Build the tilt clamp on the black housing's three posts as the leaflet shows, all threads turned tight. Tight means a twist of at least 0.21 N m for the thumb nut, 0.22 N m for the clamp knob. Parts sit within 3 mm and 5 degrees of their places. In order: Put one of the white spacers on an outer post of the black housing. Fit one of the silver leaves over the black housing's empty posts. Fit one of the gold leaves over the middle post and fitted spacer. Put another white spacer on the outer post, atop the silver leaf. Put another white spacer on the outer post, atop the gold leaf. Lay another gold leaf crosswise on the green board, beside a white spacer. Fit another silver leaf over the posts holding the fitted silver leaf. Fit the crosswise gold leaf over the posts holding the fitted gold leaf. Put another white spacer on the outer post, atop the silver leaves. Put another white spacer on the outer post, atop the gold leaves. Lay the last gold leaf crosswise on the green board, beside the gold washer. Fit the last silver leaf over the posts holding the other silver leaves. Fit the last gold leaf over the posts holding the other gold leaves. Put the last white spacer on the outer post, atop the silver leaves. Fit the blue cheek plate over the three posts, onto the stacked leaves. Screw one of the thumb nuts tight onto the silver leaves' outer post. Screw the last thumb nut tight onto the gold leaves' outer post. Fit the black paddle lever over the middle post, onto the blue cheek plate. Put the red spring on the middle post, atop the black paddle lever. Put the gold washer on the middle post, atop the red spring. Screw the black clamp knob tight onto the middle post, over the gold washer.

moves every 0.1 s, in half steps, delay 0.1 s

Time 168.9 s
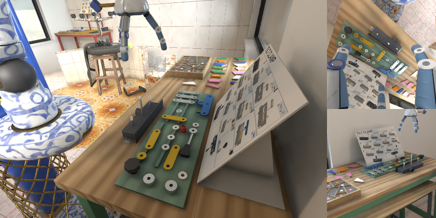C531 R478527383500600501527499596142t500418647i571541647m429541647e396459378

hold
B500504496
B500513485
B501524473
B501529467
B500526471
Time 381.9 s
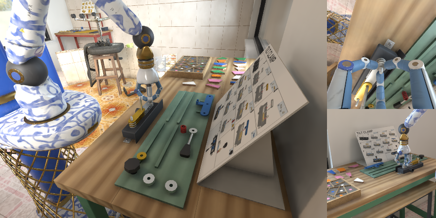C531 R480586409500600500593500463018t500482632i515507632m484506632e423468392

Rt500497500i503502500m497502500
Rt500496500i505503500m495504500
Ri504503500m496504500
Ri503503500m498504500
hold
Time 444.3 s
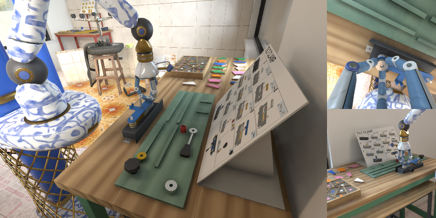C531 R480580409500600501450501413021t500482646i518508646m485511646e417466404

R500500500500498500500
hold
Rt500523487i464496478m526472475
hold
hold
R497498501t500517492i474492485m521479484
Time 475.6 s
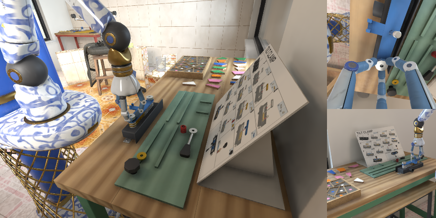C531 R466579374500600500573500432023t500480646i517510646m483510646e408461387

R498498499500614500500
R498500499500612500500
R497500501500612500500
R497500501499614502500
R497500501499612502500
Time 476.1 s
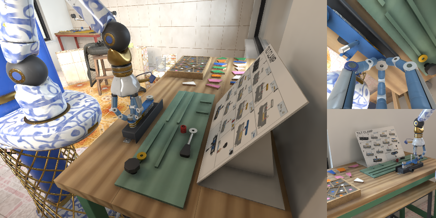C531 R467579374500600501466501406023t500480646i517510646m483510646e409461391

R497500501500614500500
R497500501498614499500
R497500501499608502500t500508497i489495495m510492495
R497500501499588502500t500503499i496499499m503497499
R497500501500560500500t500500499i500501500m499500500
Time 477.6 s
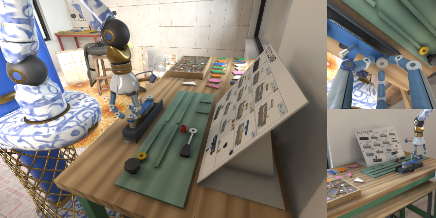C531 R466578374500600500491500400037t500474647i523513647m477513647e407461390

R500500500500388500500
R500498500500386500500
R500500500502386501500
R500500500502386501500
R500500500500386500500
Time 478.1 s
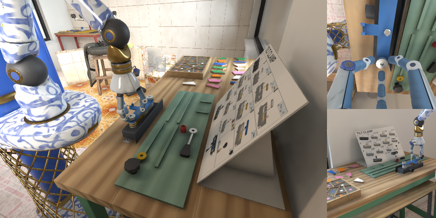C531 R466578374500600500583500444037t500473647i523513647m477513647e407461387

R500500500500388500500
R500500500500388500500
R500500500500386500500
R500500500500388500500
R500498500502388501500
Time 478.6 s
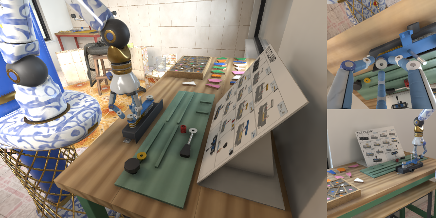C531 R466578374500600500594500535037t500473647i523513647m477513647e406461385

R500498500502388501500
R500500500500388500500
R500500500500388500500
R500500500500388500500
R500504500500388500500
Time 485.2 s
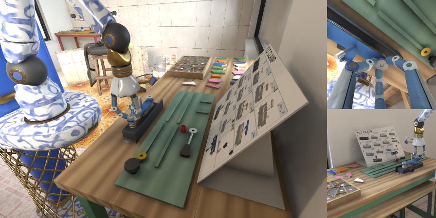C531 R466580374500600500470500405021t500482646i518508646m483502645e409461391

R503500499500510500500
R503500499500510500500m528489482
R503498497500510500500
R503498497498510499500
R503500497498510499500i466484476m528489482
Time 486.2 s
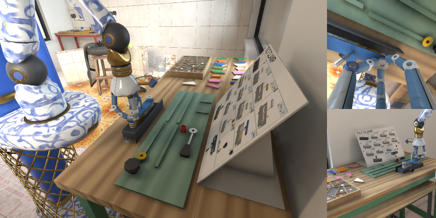C531 R466580374500600500450500414021t500482646i521505646m486506645e409461391

R504498495500510500500
R504498495500510500500
R505500493500510500500
R505500493500510500500t501524486i462489475
R505498493501510498500
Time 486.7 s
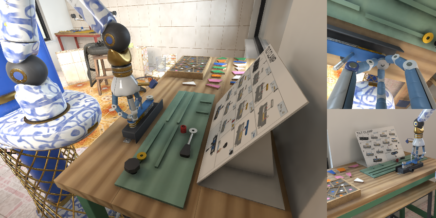C531 R466580374500600500442500418021t500483646i521506646m486507645e409461392

R505498493501510498500t501524486i461489475
R503500492498510499500t501524486m526488483
R502500494498510499500t501524486
R502498494500510500500t501524486i461489474
R503498492500510500500t502524486
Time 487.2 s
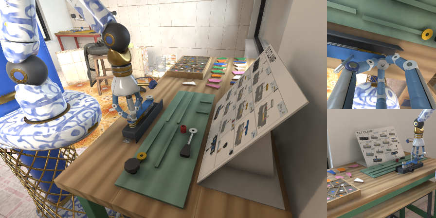C531 R466580375500600499437500423021t500483646i521507647m486507645e409461392

R503500492500510500500t502524486
R503500492500510500500t502524486
R501500498500500500500t502523487
Rt502523487
Rt502522487i460489473
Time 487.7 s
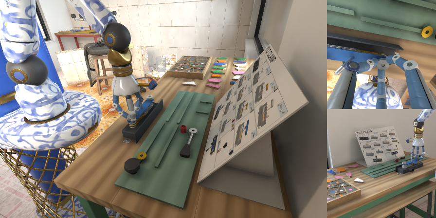C531 R466580375500600499434500425021t500483645i521508647m486507645e409461392

Rt502522487
Rt502522487
R500500500500500500500t502522487i460489473
Rt502522488
Rt502521488m526488484
Rt502521489
Rt502519489i460487473m525488484
Rt501510496i480492491m513494494
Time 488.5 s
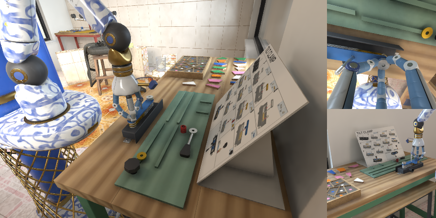C531 R466580375500600499435499424021t500484645i521509647m486508645e409461392

Rt500500499i500500501m501500500
Rt500499500i501501500m499500500
Rt500499500m499501500
Rt500499499i500502499m498501499
Rt500497499i501502499m497502499
Rt500491500i504505499m492505500
Rt500490501i503505500m493504501
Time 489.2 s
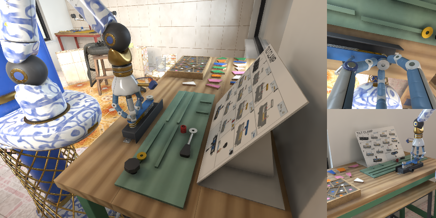C531 R466580375500600499434499425028t500480645i524510647m483510645e409461392

Rt500494501i501503500
Ri499502500m498501501
R501488498t500499501
R501474496500498500500t500506498i491496497m508496497
R522474491500480500500t500502500i498499500m502499500
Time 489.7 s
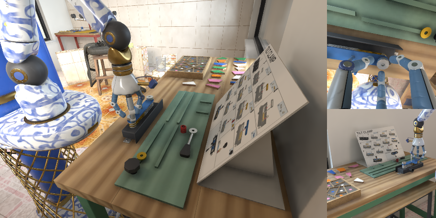C531 R466578374500600499434500425040t500472647i525515646m476513646e409461392

R557486485500454500500t500504499i495497499m505497499
R589500477502430501500t500510497i488493495m512493495
R604510472502414501500t500501500i498499500m501499500
R607514469500408500500t500497502i503501502m495503502
R608516472501406498500m491505504
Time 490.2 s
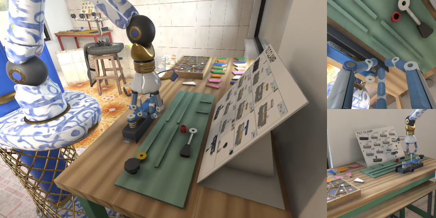C531 R489577368499600500495500400025t500478645i517510645m484509644e425469388

R598516476501404498500
R584516480501402498500t500499500
R571514488501402498500i501501500
R558514494501404498500
R545514499501404498500
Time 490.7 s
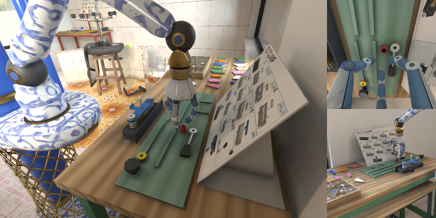C531 R509581364499600500569501427034t500475647i522512647m478512647e438480381

R533514502501404498500
R524514505501404498500
R517514511501404498500
R513512511500414500500
R510510508500430500500
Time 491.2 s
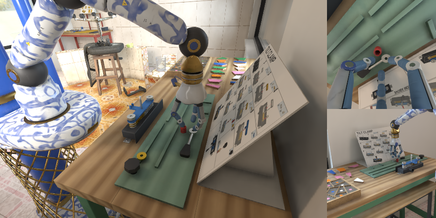C531 R517585366500600500600500508035t500475647i522513647m478512647e443487374

R506508507500452500500
R501502503500474500500
R500500500500488500500
hold
hold
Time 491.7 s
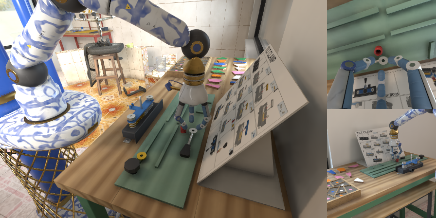C531 R518586367500600500592500539035t500475647i522513647m478512647e444489372

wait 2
R506516502
R509530503
R508532503
R502526501
R500516500
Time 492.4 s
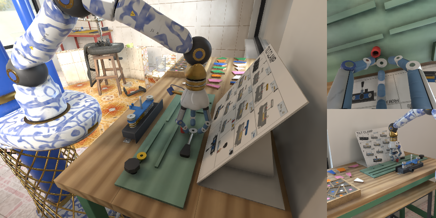C531 R519591367500600500592500539035t500475647i522513647m478512647e447492372

hold
hold
Rt500503500i498499500m503499500
Rt500505500i496497500m505498500
Rt500505500
Rt500505500i496497500m505497500
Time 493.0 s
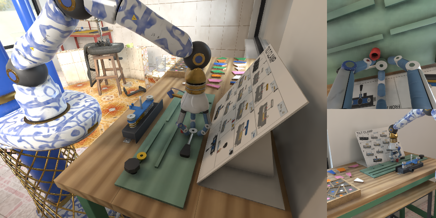C531 R519593367500600500592500539031t500477647i521512647m480512647e447493372

Rt500505500i495498500m505497500
Rt500501500i495498500m501499500
Rt500503499i496498499m504497498
Rt500508496i491495495m510494494
Rt500511495i489493493m514492493
hold
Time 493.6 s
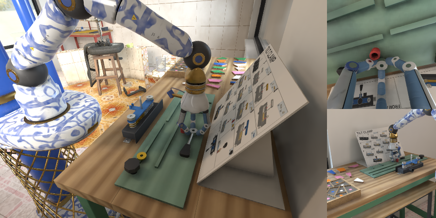C531 R519593367500600500592500539022t500481647i517509647m483510647e447493372

Rt500509496m512493494
hold
hold
R500482500500502500500
R495464502500506500500
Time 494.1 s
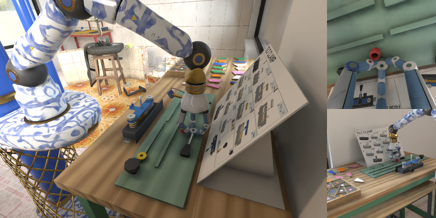C531 R519593367500600500592500539021t500481646i517509646m484510647e447493372

R472444511500526500500
R447434523500550500500
R422434533500574500500t500510496i488494495m512492494
R404440539500592500500t500511495i487494494m514492493
R397446543500598500500t500513494i485493492m516491491
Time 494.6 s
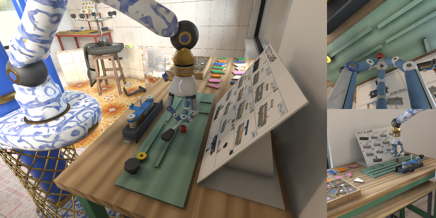C531 R509579372500600500600500504021t500481646i517509646m484510647e436479377

R394446544499600502500i485492492m517490491
R394446544501602503500
R401450543501596503500
R414464537501584503500
R435482527501562503500
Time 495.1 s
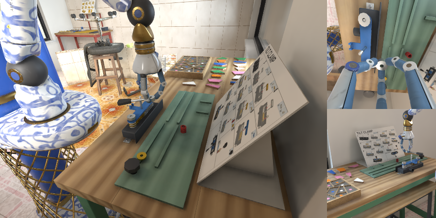C531 R482565383501600500564499423021t500482646i516509646m484509647e410462389

R465500513501534503500
R490508505499512502500
R500508500499502502500
hold
hold
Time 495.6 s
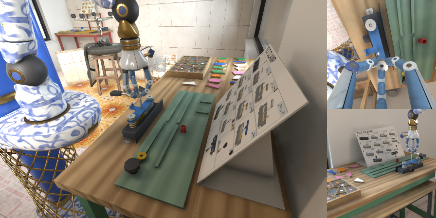C531 R473564387500600500539500408021t500482646i516509646m484509647e403459391

hold
hold
R503500516499498502500
R502502529501496503500
R504502525
R501504513
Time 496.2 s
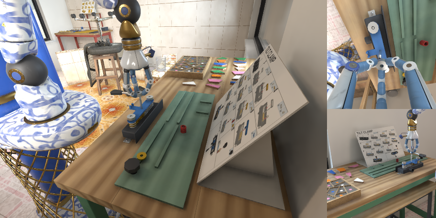C531 R473565391499600500541501409021t500482646i516509646m484509647e404460392

R500514504
R499530502
R500558500
R500578500500498500500
R500560500
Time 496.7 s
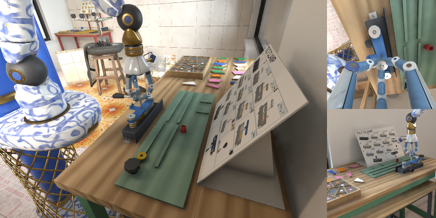C531 R473572392499600500541501409021t500482646i516509646m484509646e408461392

R500524500500500500500
hold
R500500500
hold
hold
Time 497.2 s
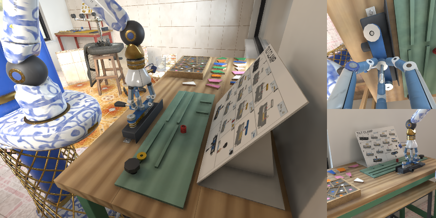C531 R473580392499600500541501409021t500482646i516509646m484509647e414463392

R500500500t500510496i489494495m513493493
Rt500503499i496498499m505498498
Rt500499500i501500500m499500500
Rt500499500i501501500m499500500
Rt500498500i501501500m498501500
Rt500498500i502501500m498501500
Rt500494500i505503500m494503500
Rm494503500
Ri503502500m494504500
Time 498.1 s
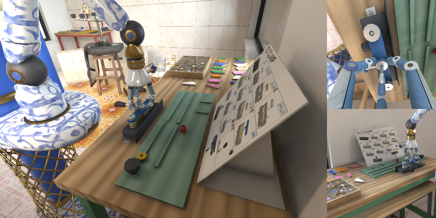C531 R473580392499600500541501409028t500478647i520511646m481511647e413463392

Rm495503500
R500498500t500503500i498499500m501499500
R500484500t500505498i494497498m507496498
R506472496500498500500t500513495i485492493m517490493
R532478482500488500500t500519491i477487487m525486487
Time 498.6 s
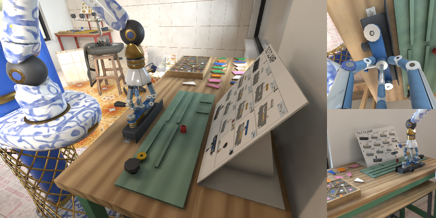C531 R473579392499600500541501409033t500476646i521512646m477513646e413463392

R562492465500476500500t500498501i502501501m498501501
R588506451500464500500t500492504i510506506m490506506
R599514445501456498500
R604522438499448497500
R596524437499442497500
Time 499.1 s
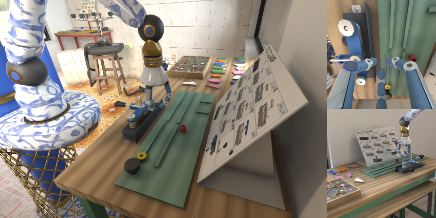C531 R494578380499600500566501425028t500478646i519511646m481511646e429472385

R577524447501440498500
R554522458501446498500
R529514474500464496500
R512508490499482497500
R503502497
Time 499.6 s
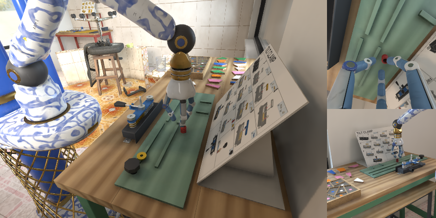C531 R509583369500600500592500461030t500477647i520512647m480512647e439481378

hold
hold
hold
hold
R506514500
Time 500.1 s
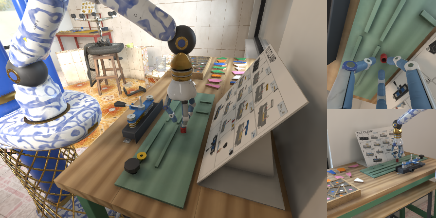C531 R510584369500600500593500462030t500477647i520512647m480512647e439481378

R511530500
R509534499500498500500
R504528500
R500514500501500498500
hold
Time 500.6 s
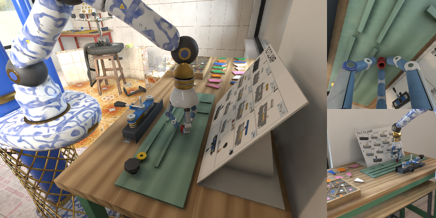C531 R511590369500600500593500463030t500477647i520512647m480512647e442485377

hold
Rt500503500i497498500m503498500
Rt500505500i496497500m505497500
Rt500505500i495497500
Rt500505500i495497500m505497500
Rt500505500i495497500m505497500
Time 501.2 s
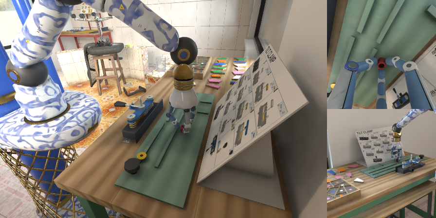C531 R511591369500600500593500463022t500481647i517509647m483509647e442485377

Rt500505500i495497500m505497500
Rt500502499i497498498m503498498
Rt500505497i493496495m507496495
Rt500507496i490495494m510495494
Ri491495495m509495495
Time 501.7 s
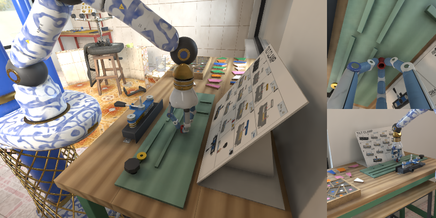C531 R511591369500600500593500463016t500484647i514508647m486508647e442485377

hold
Rt500506497
hold
R500496500
R500482500
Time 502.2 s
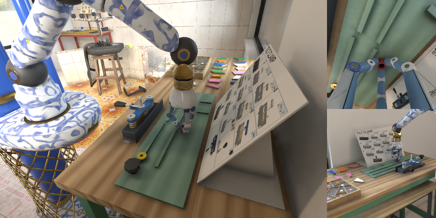C531 R511591369500600500593500463015t500484646i514508646m486508646e442485377

R492466504
R466448517
R436436534
R414426547
R404426552
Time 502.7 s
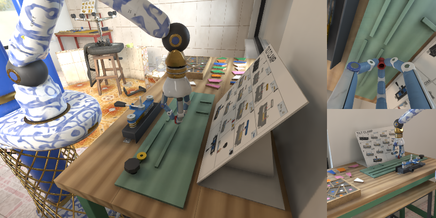C531 R504580373501600500593499463015t500484646i514508646m486508646e433476380

R402428553
R404430552
R415446545
R436468536
R465490519
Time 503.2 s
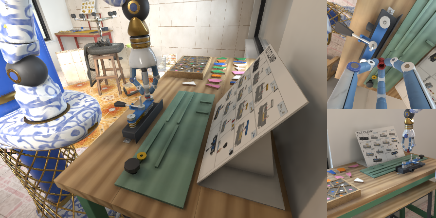C531 R479562386502600500593498463015t500484646i514508646m486508646e407461388

R489506507
R500508500
hold
hold
hold
